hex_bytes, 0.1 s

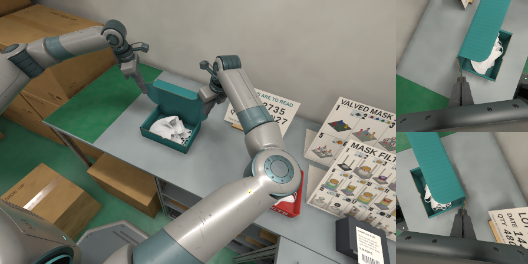R 76 584 550, -14 97 20, 82 0 57, 2. L -200 584 661, 24 97 3, 12 0 -99, 2. Base. Camera 750, 6 80 60, 100 -7 0

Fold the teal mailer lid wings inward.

8017D87FF7CA8008E2FF7809840800846813724FF0800800800
